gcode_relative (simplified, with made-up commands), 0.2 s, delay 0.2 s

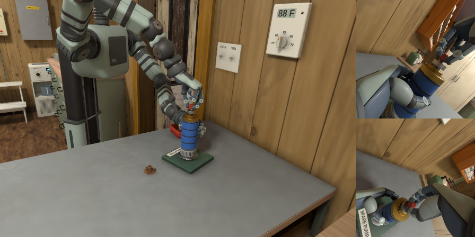R 558 -239 215, 0 0 -100, 100 5 0, 10, tips 12 27 104, 20 49 105, 5 50 105, -8 36 47. L 559 -237 125, 14 -99 -3, -99 -14 -1, 52, tips 13 -7 105, 17 -71 105, 3 -71 105, -10 -70 102. Base. Camera 752 -984 470, -28 88 -37, 95 32 4

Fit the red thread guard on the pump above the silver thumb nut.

T1 G91 G1 X0.0 Y0.0 Z0.0 A0.0 B0.0 C0.0 S20.0
T1 M100 (thumb) 0.0 -5.2 0.1
T1 M100 (index) 0.0 5.0 -0.1
T1 M100 (middle) -0.2 5.6 0.0
T2 G91 G1 X0.0 Y0.0 Z0.0 A0.0 B0.0 C0.0 S37.4
